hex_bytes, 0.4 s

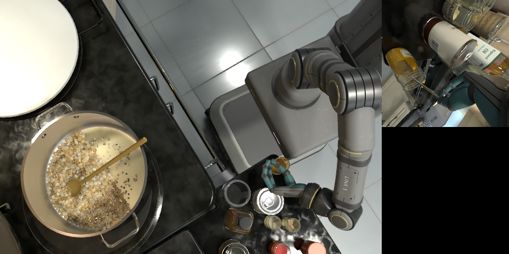R 212 1076 102, -35 25 90, -84 34 -42, 0, tips 12 35 104, 17 44 105, 3 44 105. Camera 1209, 0 98 18, 100 0 0

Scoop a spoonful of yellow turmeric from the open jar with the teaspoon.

8237C77575CD69C847FFF800800800800800800800800800
